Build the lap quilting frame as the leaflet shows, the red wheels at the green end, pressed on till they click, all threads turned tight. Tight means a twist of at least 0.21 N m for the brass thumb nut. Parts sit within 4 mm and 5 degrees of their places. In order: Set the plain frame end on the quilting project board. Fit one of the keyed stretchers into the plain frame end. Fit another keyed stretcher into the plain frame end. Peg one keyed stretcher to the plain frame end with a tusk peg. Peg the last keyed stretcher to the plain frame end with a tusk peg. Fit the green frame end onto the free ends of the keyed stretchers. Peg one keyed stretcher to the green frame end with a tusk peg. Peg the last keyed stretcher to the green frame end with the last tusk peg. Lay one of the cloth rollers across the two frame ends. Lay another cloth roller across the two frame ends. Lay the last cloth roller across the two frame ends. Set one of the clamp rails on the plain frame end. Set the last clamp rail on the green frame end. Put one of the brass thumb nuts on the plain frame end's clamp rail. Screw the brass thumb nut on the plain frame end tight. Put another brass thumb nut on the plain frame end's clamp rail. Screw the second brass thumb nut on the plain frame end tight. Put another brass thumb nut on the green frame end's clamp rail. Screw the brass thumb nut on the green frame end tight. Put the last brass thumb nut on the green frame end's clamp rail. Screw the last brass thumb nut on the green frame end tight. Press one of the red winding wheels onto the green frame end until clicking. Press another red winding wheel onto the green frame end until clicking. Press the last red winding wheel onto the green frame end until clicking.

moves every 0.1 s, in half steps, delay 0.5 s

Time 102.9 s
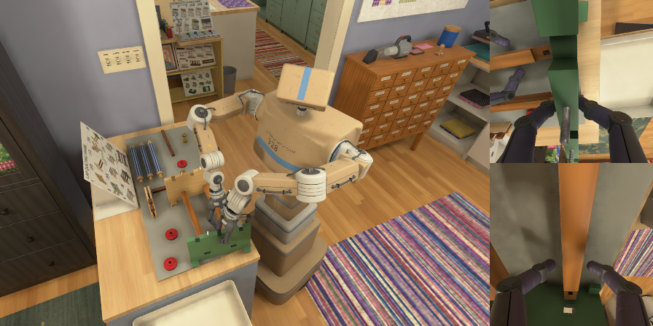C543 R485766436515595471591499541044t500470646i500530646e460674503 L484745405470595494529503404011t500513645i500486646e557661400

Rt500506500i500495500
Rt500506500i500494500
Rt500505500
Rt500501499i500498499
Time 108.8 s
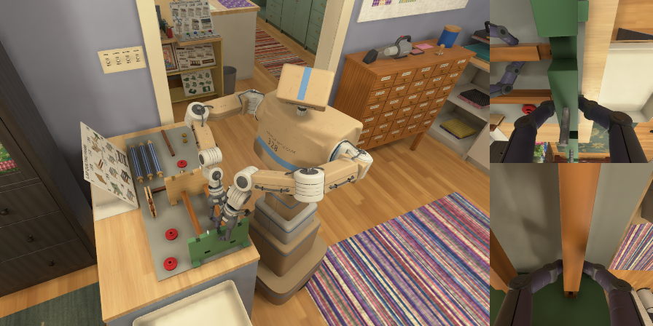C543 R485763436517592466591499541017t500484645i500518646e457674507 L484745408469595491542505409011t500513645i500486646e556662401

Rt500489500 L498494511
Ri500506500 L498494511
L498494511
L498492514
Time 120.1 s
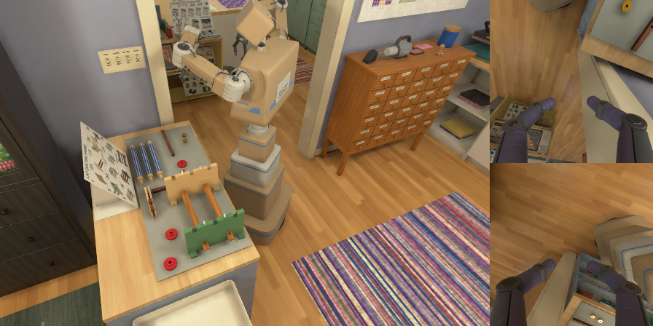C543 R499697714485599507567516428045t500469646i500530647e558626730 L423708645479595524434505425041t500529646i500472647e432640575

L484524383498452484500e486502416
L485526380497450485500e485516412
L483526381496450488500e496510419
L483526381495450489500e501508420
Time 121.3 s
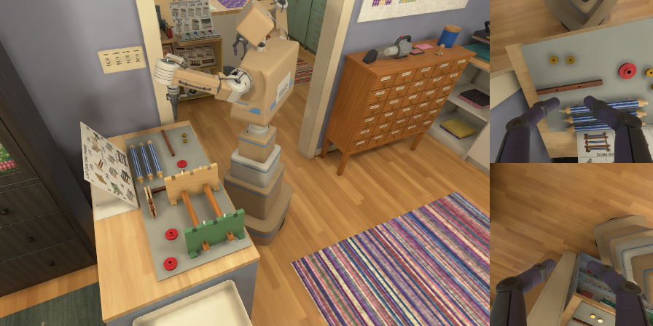C543 R499697714485599507567516428045t500469646i500530647e558627731 L413725573492600504536506407034t500526646i500475647e428638519

L484526383489448498500e524522455
L484524386489450498500
L483524384490450500500
L484526383488450501500
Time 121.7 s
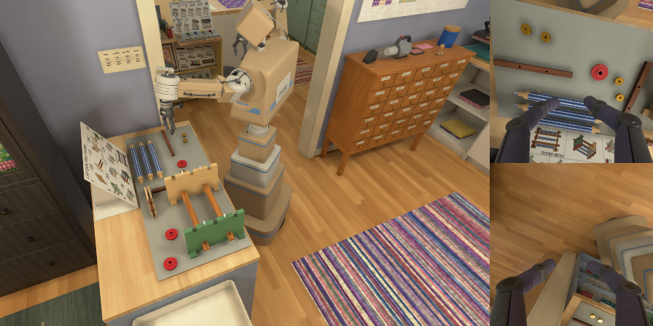C543 R499697714485599507567516428045t500469646i500530647e558627731 L410731549496600497567501426034t500526646i500475647e433645503

L486526385487450502500
L483524384485452503500
L483524384486452505500
L482524387485452506500
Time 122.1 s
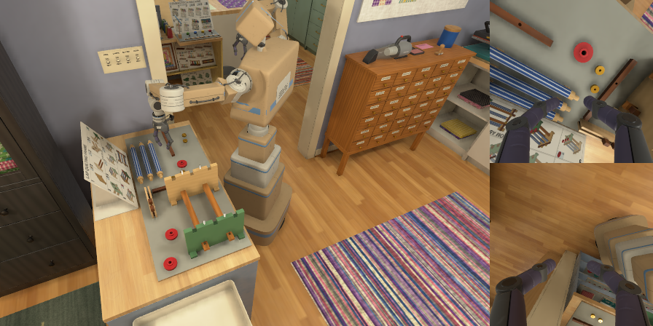C543 R499697714485599508567516428045t500469646i500530647e558626731 L406737524501599490590494456034t500526646i500475647e439650493

L482524387485452506500
L483522394485454506500
L483520401486458505500
L486514423489468505500
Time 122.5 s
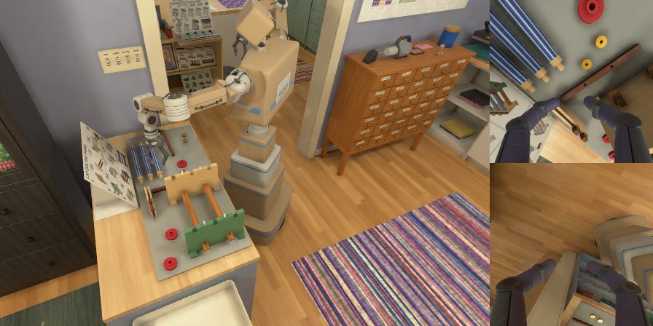C543 R499697714485599508567516428045t500469646i500530647e558626731 L403743499506598483599493491034t500526646i500475647e442655489

L490508448492480506500
L494502475494490505500
L498498494497496502500
hold
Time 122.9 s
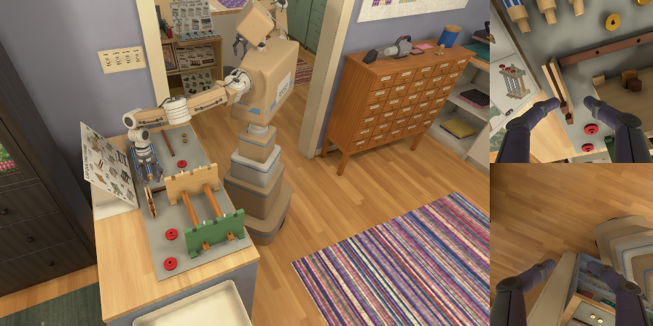C543 R499697714485599508567516428045t500469646i500530647e558626731 L400749475511597477596496527034t500526646i500475647e439659492

L501496502
hold
L503498500
L506512498
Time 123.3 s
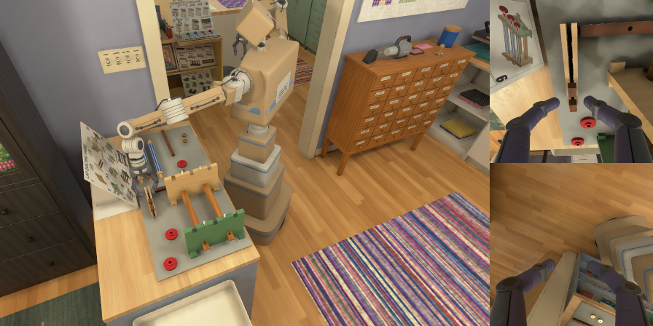C543 R499697714485599508567516428045t500469646i500530647e558626731 L398751466512596474592499540034t500526646i500475647e437661494

L508526494
L507532493e495530506
L506532491
L507530490
L507524493
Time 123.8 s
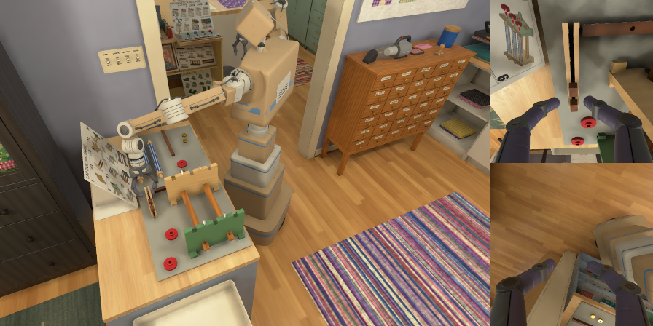C543 R499697714485599508567516428045t500469646i500530647e558626731 L398752466512596473592500540034t500526646i500475647e437661494

L506512498
hold
L503496500
hold
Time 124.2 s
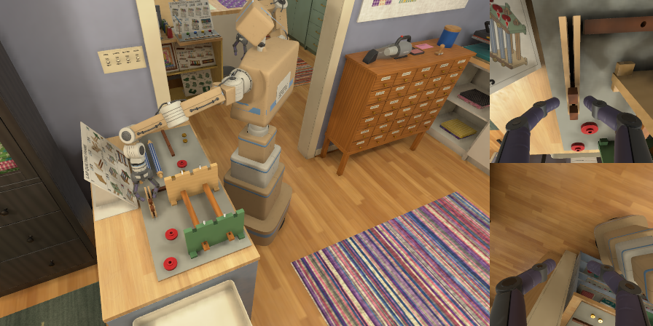C543 R499697714485599508567516428045t500469646i500530647e558626731 L399758464512596473592500540034t500526646i500475647e436666495

hold
hold
hold
L504496505
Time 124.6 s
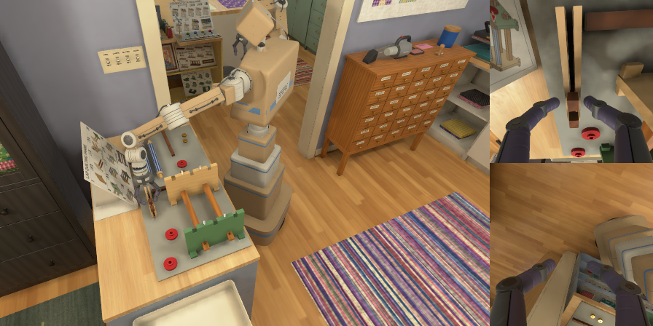C543 R499697714485599508567516428045t500469646i500530647e558626731 L400762463512596473592500540034t500526646i500475647e436668496

L504494505
L504494505
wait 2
Lt500496500i500504500
Lt500494500i500505500
Li500505500
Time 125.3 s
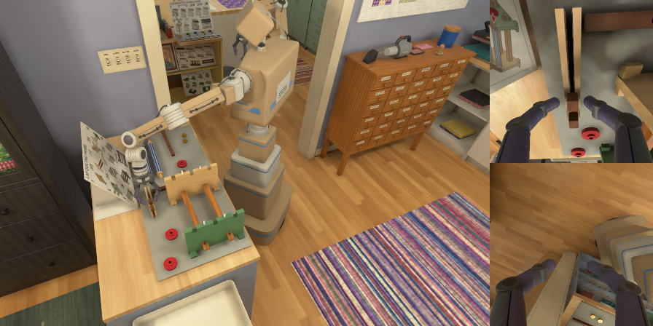C543 R499697714485599508567516428045t500469646i500530647e558626731 L400762463512596473592500540034t500526646i500475647e437668496

Lt500494500i500505500
Lt500495500i500505500
Lt500495500i500505500
Lt500495500i500505500
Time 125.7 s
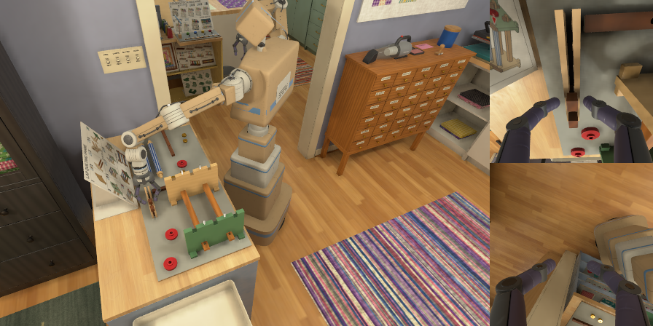C543 R499697714485599508567516428045t500469646i500530647e558626731 L400762464512596473592500540028t500523646i500478647e437668496

Lt500497500i500505500
Lt500500499i500505500
Lt500490496i500513495
Lt500479490i500528485
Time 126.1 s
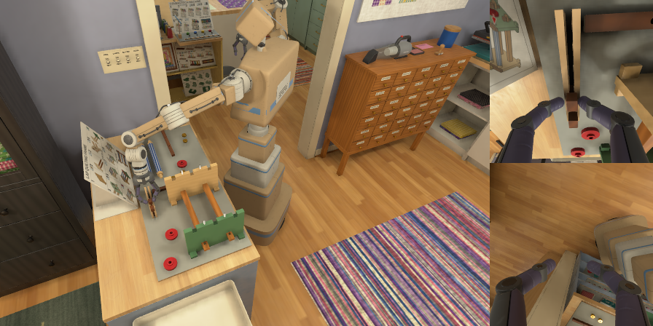C543 R499697714485599508567516428045t500469646i500530647e558626731 L400762464512596473592500540017t500516646i500483647e437668496

Lt500469483i500539473
Lt500469482i500540472
L503478500i500540472
L503454500500502500500
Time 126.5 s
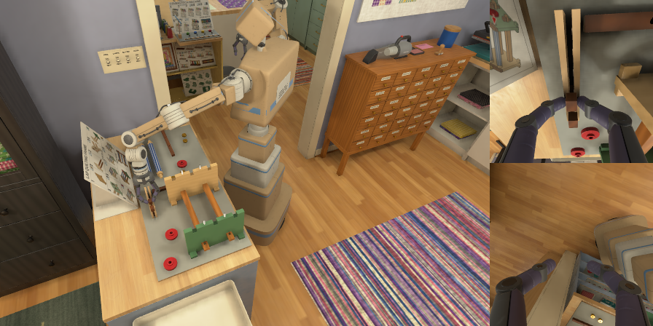C543 R499697714485599508567516428045t500469646i500530647e558626731 L400762464512596473592500540012t500516646i500487647e437668496

L497438510503512498500
L491434521508526494500
L483452532511544492500
L479470540515558489500
L478482548516564488500
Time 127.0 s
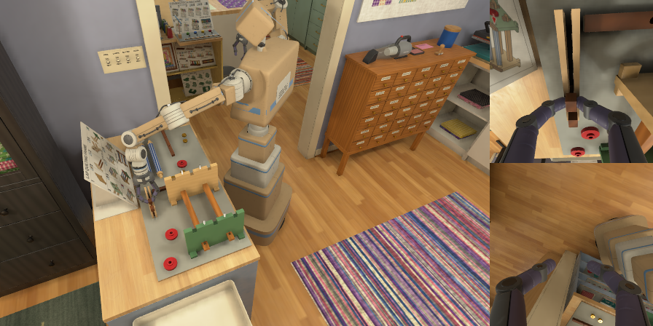C543 R499697714485599508567516428045t500469646i500530647e558626731 L400759464512596473592500540009t500513645i500487646e438665494

L478484551517566490500
L479484552516566491500
L481484556517566493500
L485484561517566493500
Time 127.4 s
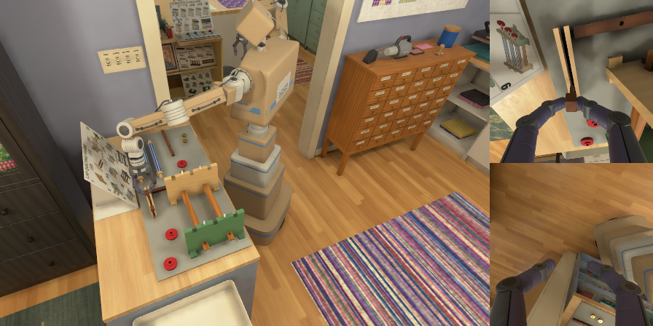C543 R499697714485599508567516428045t500469646i500530647e558626731 L397749468510597477598494517009t500513645i500487646e438660494

L486484562516568495500
L489486563515568497500
L489484567516568498500e494484509
L493484565514564499500e496480508
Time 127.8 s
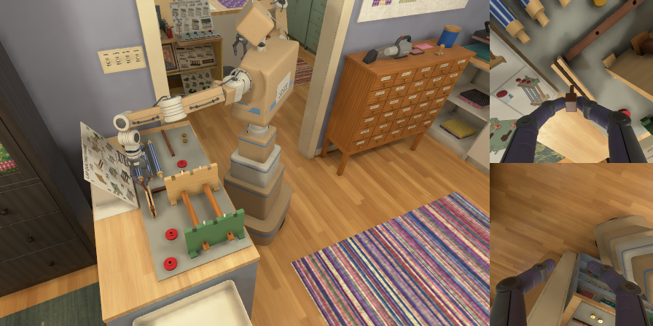C543 R499697714485599508567516428045t500469646i500530647e558626731 L392746478508598484596488474009t500513645i500487646e436659496

L494484564514560499500
L496488550513548501500
L500492537508534501500
L501494519504518502500
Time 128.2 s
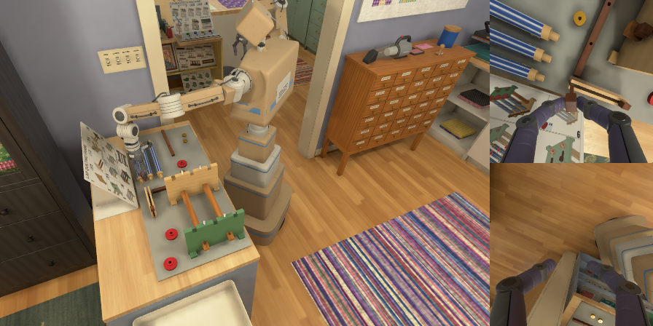C543 R499697714485599508567516428045t500469646i500530647e558626731 L388744490506600492571490431009t500513645i500487646e434657498

L501494509503508500500
L503496500
hold
hold
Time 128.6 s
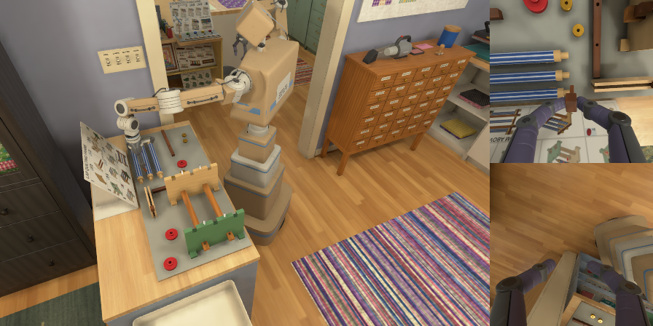C543 R499697714485599508567516428045t500469646i500530647e558626731 L386742503504600500536498407009t500513645i500487646e434653500

L503496500
B499501500
B494505502
B487512505
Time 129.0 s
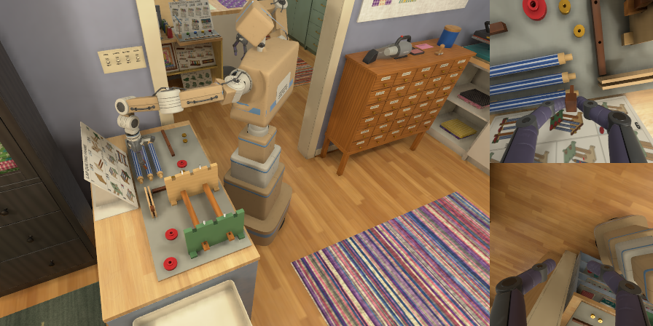C543 R499697714485599508567516428045t500469646i500530647e558626731 L386741506504600502527501404009t500513645i500487646e434653500

B478519509
B471525512
B464531514
B461535515
B457538517
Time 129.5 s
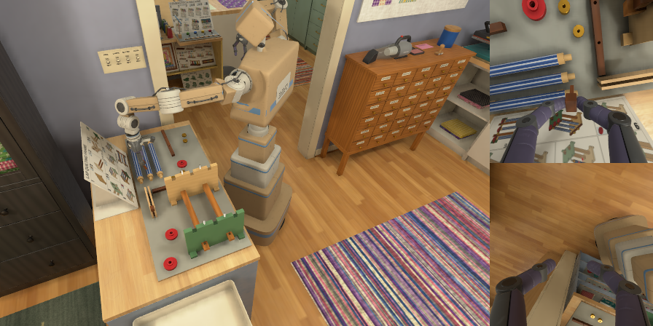C543 R499697713485599507568515428045t500469646i500530647e558627728 L386741504504600501528500404009t500513645i500487646e436653496

B454540518
Lt500471484i500541471 B454540518
B456539518
B458536517
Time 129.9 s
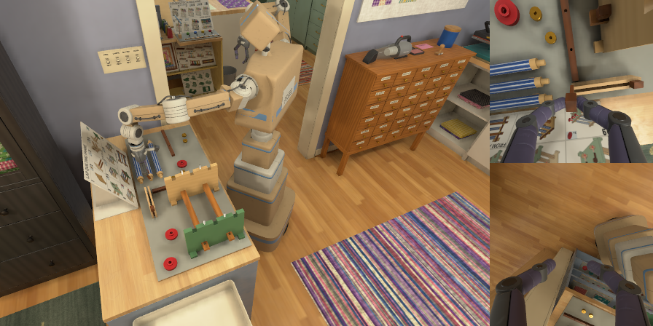C543 R502697698485599507570516430045t500469646i500530647e560627716 L395741486504600502531501405009t500513645i500487646e444653481

B464531514
B469527512
B476521509
B485514506
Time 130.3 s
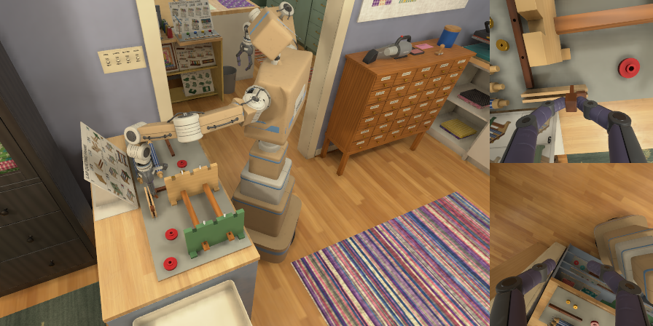C543 R506697673485599506573516434045t500469646i500530647e563627695 L411741456504600502536501407009t500513645i500487646e459653454

B493507503
B496505502
B493509503
B487517506
